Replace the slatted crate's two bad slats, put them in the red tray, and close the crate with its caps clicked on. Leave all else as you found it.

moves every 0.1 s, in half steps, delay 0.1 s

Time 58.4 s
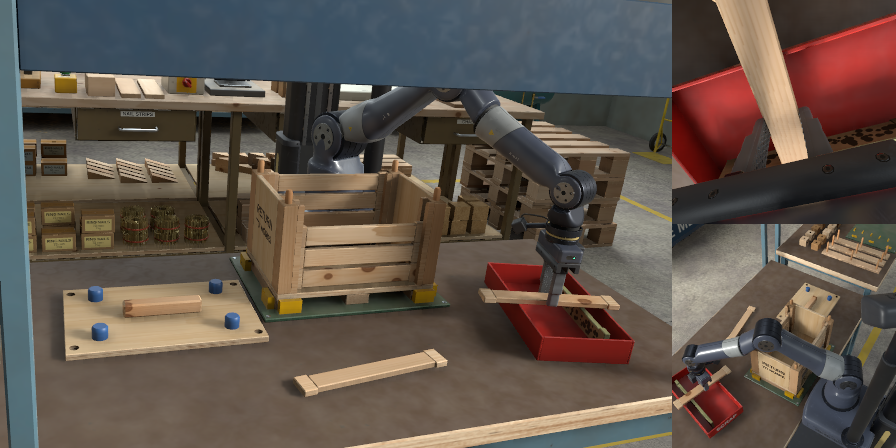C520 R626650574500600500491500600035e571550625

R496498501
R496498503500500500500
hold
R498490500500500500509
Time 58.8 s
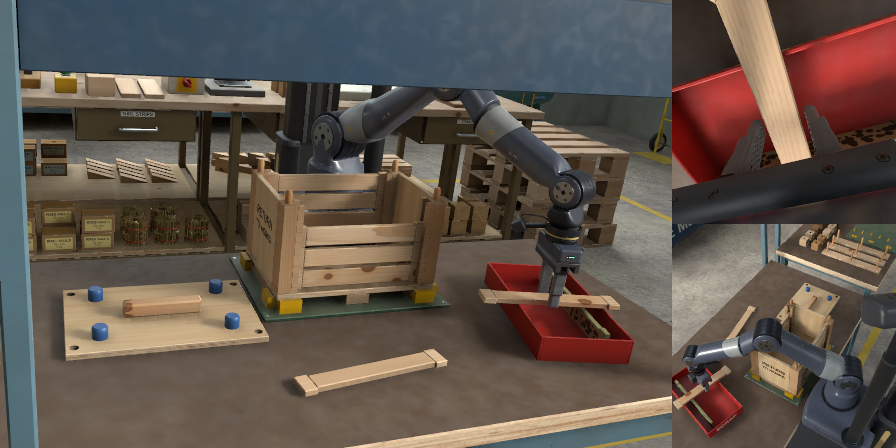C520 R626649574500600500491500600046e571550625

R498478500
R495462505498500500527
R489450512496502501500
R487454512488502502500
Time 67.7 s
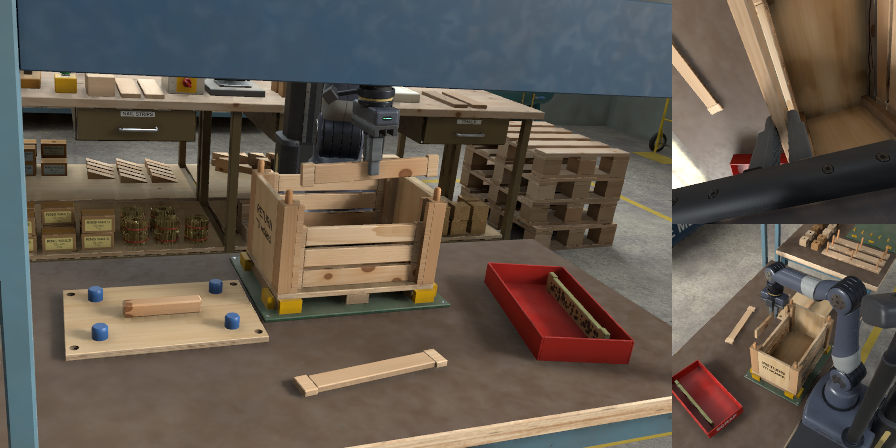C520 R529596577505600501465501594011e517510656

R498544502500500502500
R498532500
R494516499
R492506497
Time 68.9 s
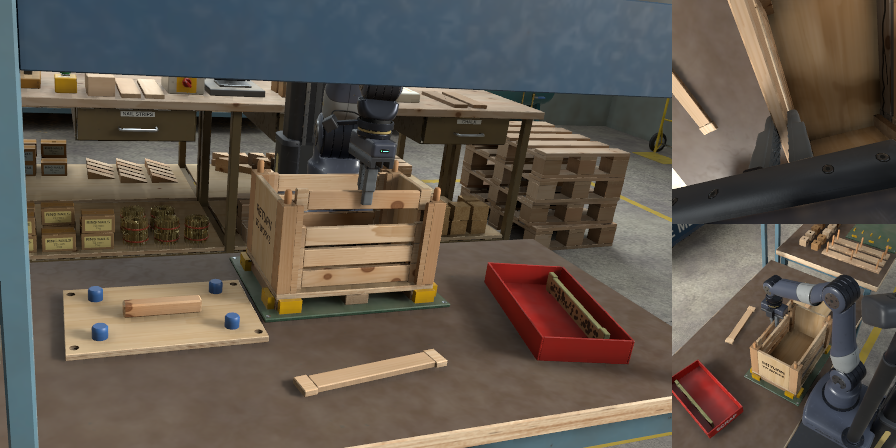C520 R528609577498600499465500594011e518511652

hold
hold
R498506500
R498516500
R498524500
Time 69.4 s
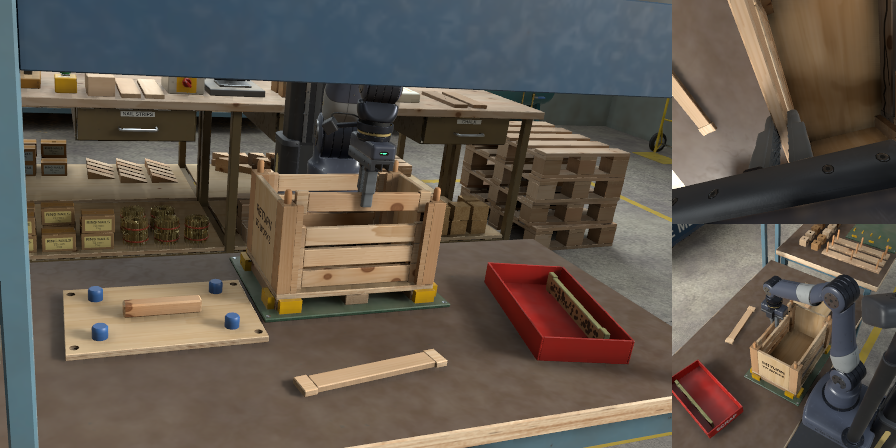C520 R528611577498600499465500594011e518511651

R498526500
R498522502
R498516502
R498508500
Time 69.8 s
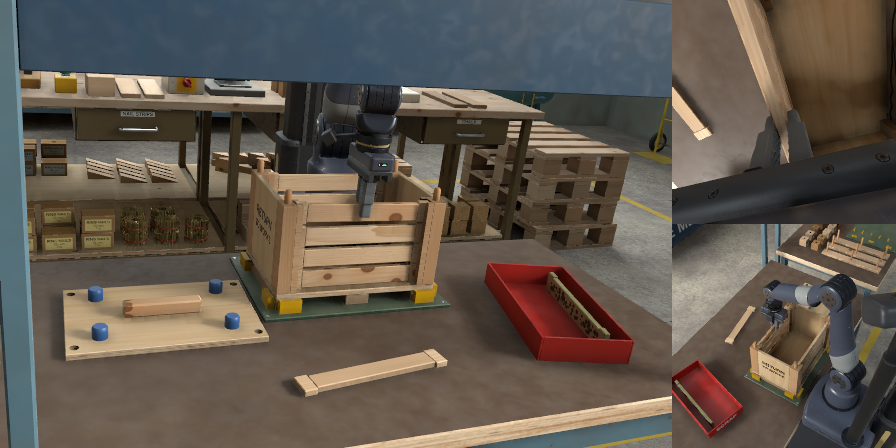C520 R528615577498600499465500594011e519512649

hold
hold
R500500500500500500500
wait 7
R500500500500500500511
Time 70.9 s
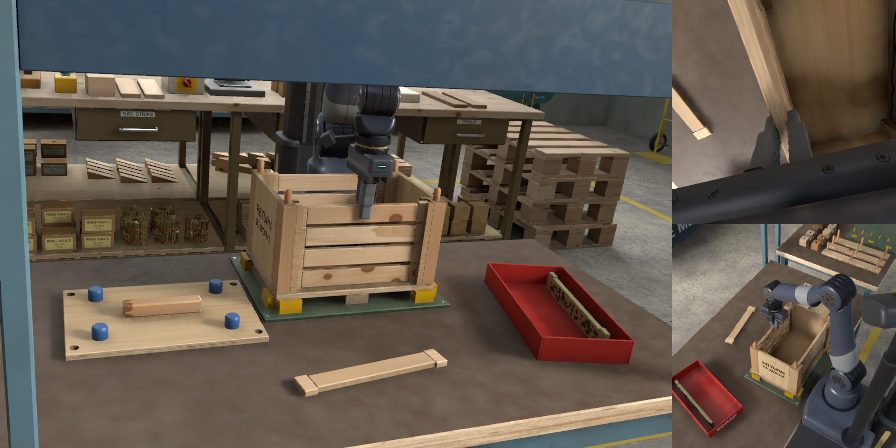C520 R528615577499600499465500594011e519512649

hold
hold
R498498502
R498496502500500500506
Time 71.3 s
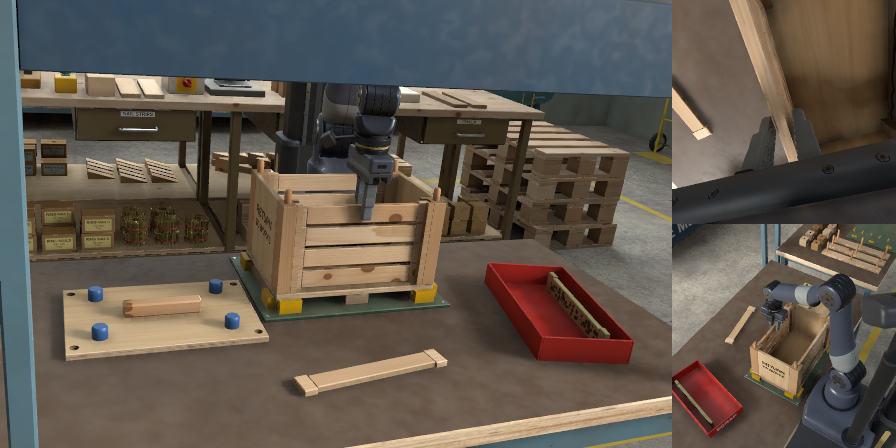C520 R528616577499600500465500594022e519512649

R498486502498500502500
R498470500
R498442500
R498422502
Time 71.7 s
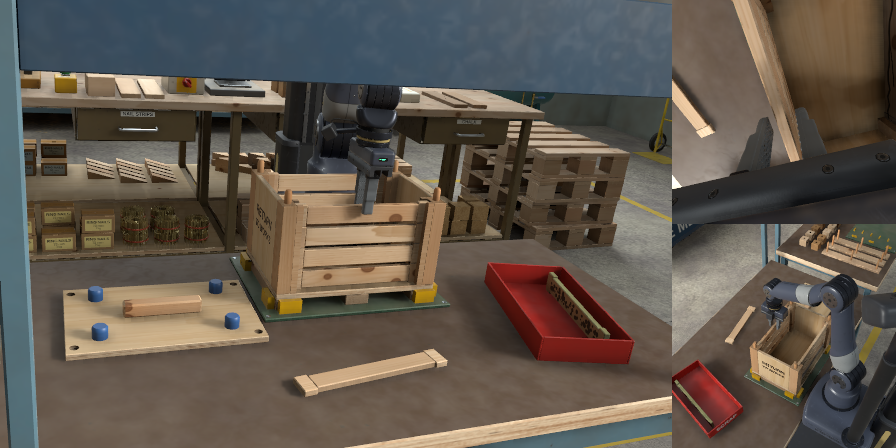C520 R528609577498600499465500594028e518511652

R499420504
R497434510
R492462519
R486486534
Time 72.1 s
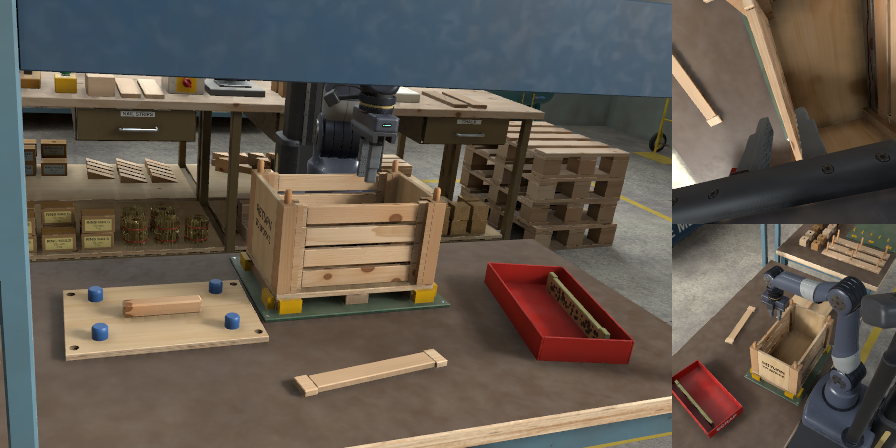C520 R527595579498600499465501594028e517509659

R477498558
R470498579
R466500591502500498500
R464500596
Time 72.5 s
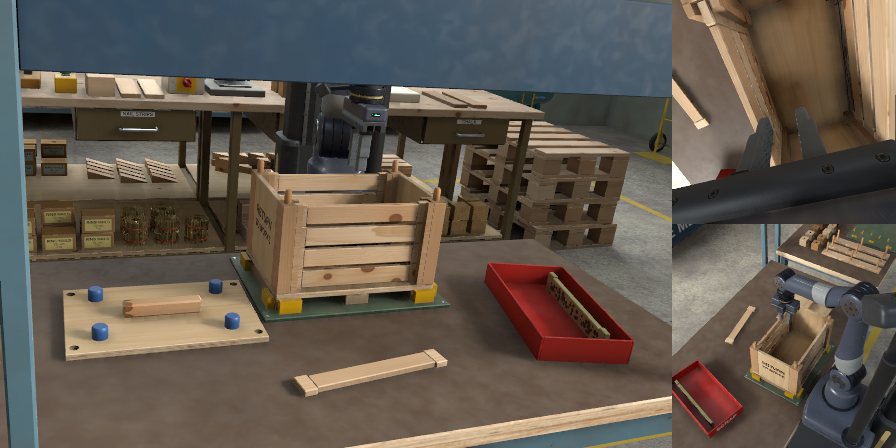C520 R521595595499600499465501594028e515507675

R464500596
R465502598502500500500
R466506593502500498500
R469516583
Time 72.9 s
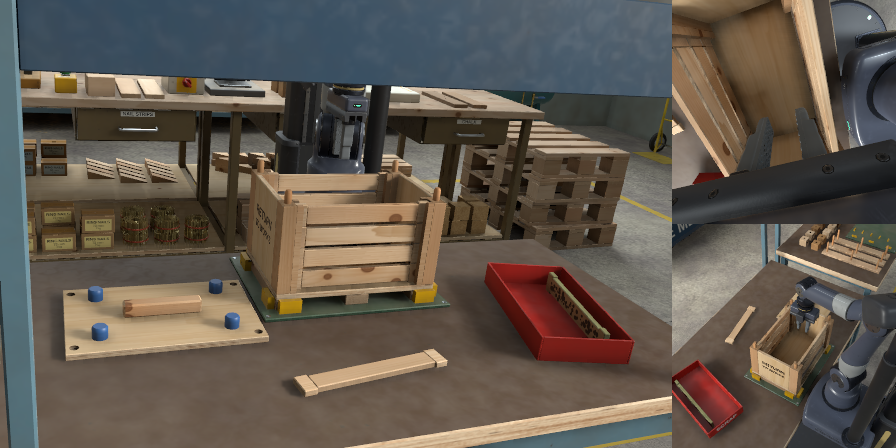C520 R513595615500600499465501594028e515509696

R479542557
R488566534
R494576513
R498572502
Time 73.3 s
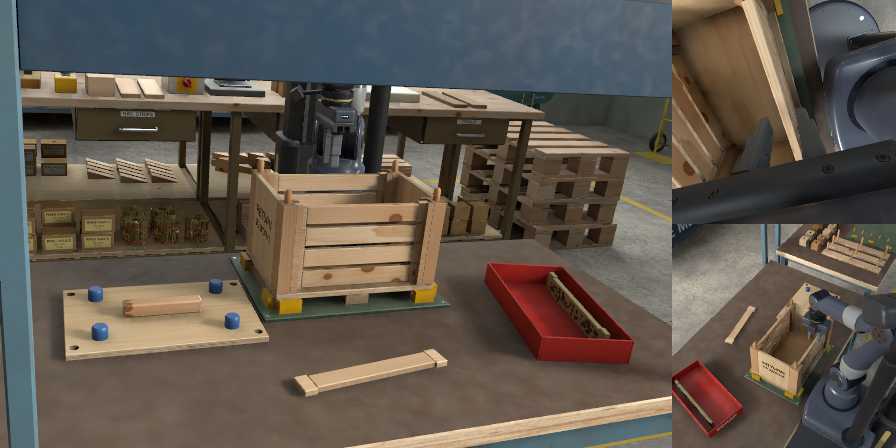C520 R510608624500600500465500594028e517509699

R500556498
R500534498
R498514498
R500504500
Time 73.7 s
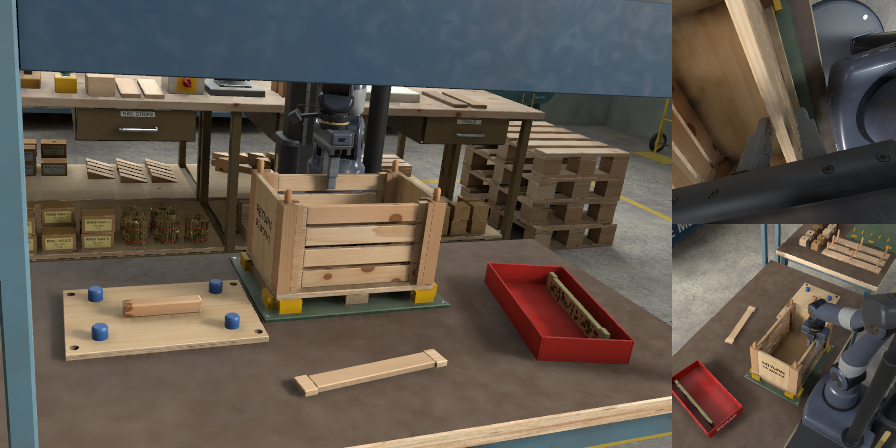C520 R510616624500600500465500594028e516508692

R500500500
R500500500500500500472
hold
hold
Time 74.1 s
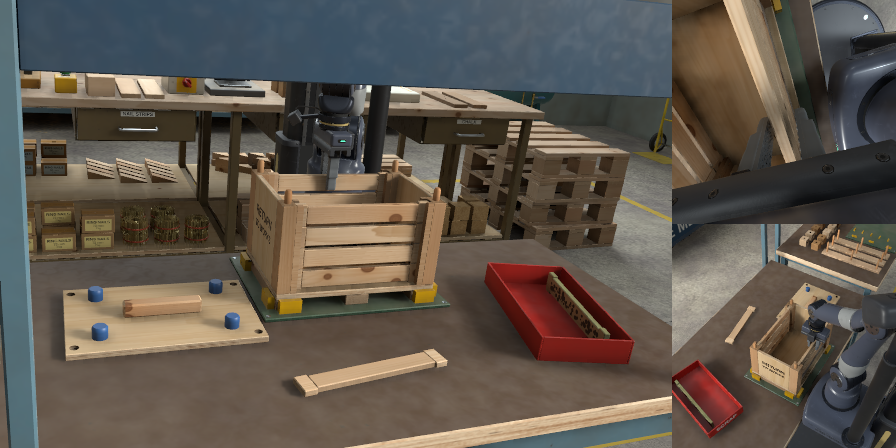C520 R510617624500600500465500594017e516508692

hold
hold
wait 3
R500484498
R500466498
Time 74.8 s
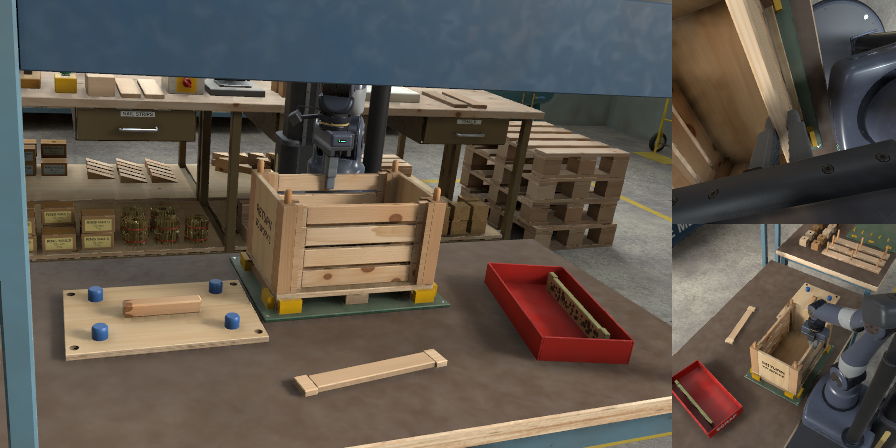C520 R510616624500600500465500594011e516508693

R500442498
R498422498
R494414497
R485420492
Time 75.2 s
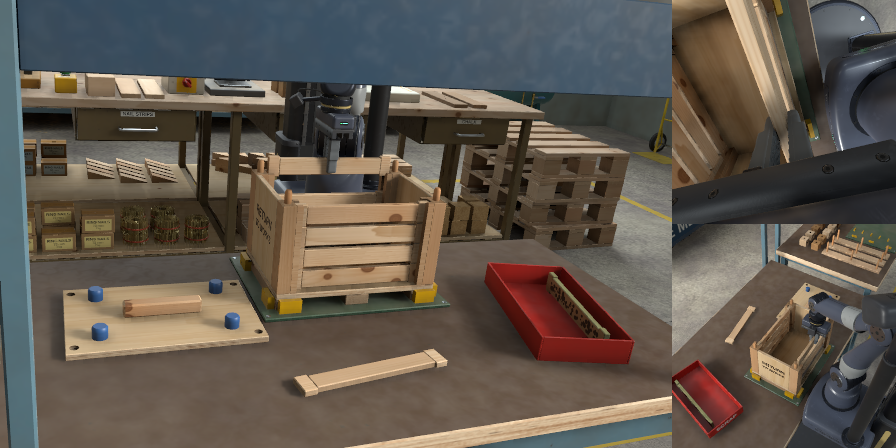C520 R510602624500600499465500594011e517510702

R459442479
R431466467
R412488457
R403496455
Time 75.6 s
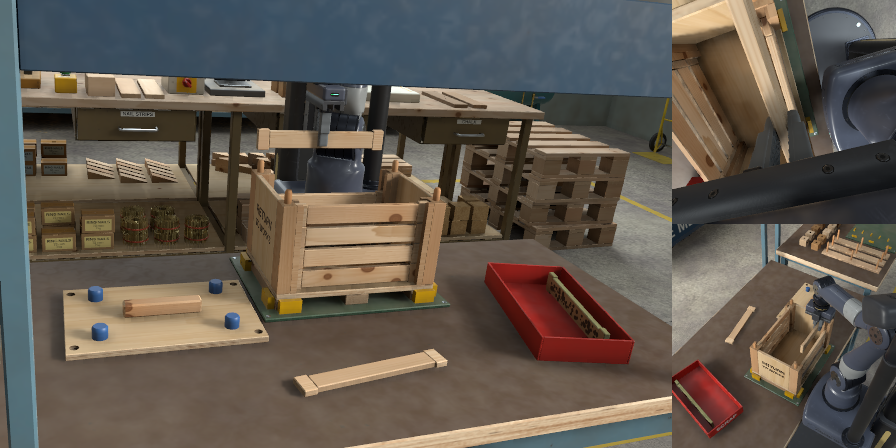C520 R499591618500600500465500594011e520509695

R401502453
R401502453
R401502453
R399500453
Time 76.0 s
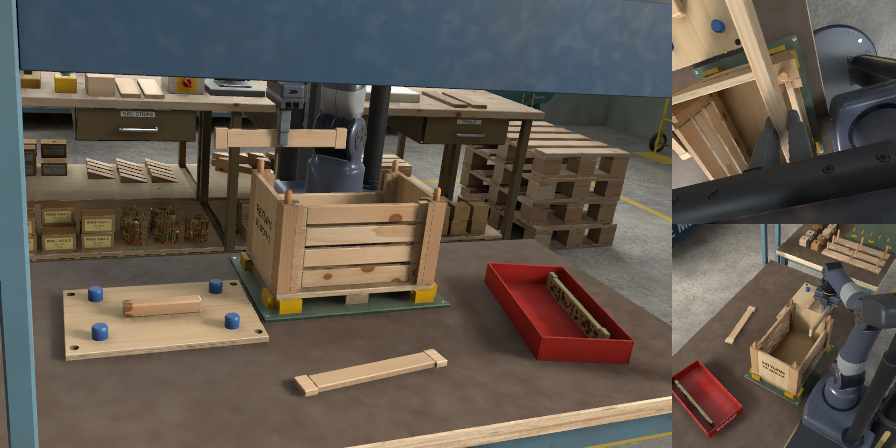C520 R478591608500600500465500594011e515507677

R401500453
R401500453
R401502451
R403504453
